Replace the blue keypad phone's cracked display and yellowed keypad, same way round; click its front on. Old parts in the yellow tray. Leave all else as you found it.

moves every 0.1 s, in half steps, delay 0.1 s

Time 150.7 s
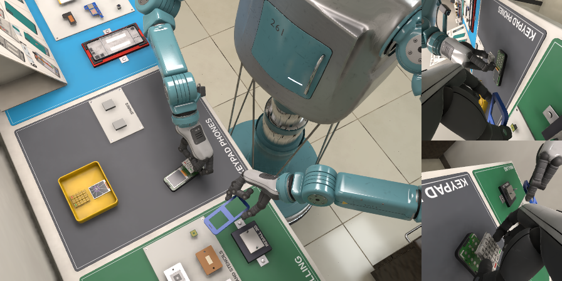C562 R504777378478596482563500422020t517523607i517570608m506545565e480731473 L532763347450576459563500422027t515482625i515426625m506454562e638709333

R499526503
R500520500
R500514500
R500510500
R500506500
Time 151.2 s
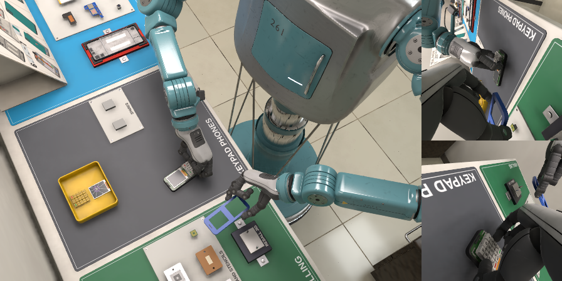C562 R504782379478596482563500422020t517523607i517570608m506545565e481732474 L532763346450576459563500422027t515482625i515426625m506454562e638709333

R500506500
hold
Rt500503499i500497499
Rt500501500i500499500
Rt500499500i500501500
Rt500498500i500502500
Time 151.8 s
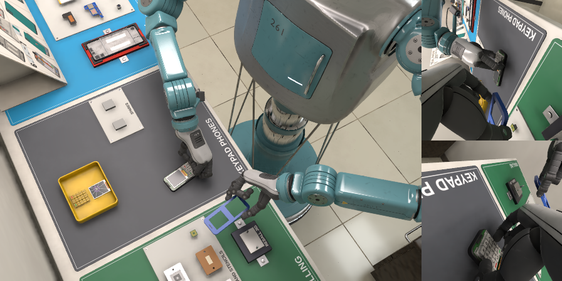C562 R504783378478596482563500422020t517523607i517570608m506545565e481733474 L532763347450576459563500422027t515482625i515426625m506454562e638709333

R500502500t500497500i500503500
hold
Ri500503501
hold
hold
Rt500506500i500496501m500499510
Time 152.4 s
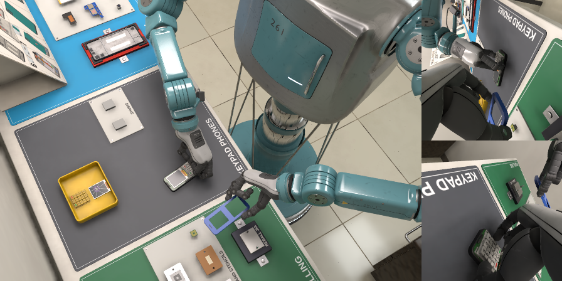C562 R504783379478596482563500422024t517520607i517573607m506545565e481733474 L532763347450576459563500422027t515482625i515426625m506454562e638709333

hold
Ri500495500
Rt500499499i500499499
Rt500501499i501497499m500500499
Rt500503499m500500497
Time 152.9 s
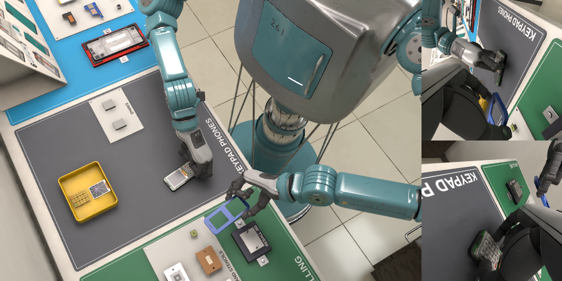C562 R504783378478596482563500422020t517522607i517570607m506544574e481733474 L532763347450576459563500422027t515482625i515426625m506454562e638709333

R500496500t500503499i501496499
R498488501t500504499i500496499m500500497
R500478500t500503499m500500497
R500468500t500502499i500497500m500500497
R500470500t500501500m500500497
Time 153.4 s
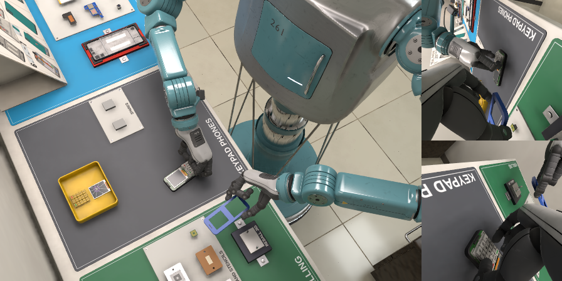C562 R504780379478596482563500422015t517525606i517567607m506544570e480732474 L532763347450576459563500422027t515482625i515426625m506454562e638709333

R499482498t500501500i500499500
R499494498t500503501i500496501m500500506
R500498500t501504500
Rt501504500i501496500
Rt501504500i501495500
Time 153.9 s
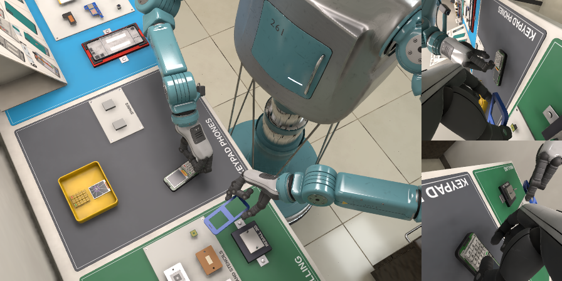C562 R504777379478596482563500422010t517528606i518564608m506543573e479731473 L532763346450576459563500422027t515482625i515426625m506454562e638709333

R500500500t500503500i501495500
Rt500503500i500495500
Rt500503500i500495500
Rt500503500i500495500
Rt500503500i501495500
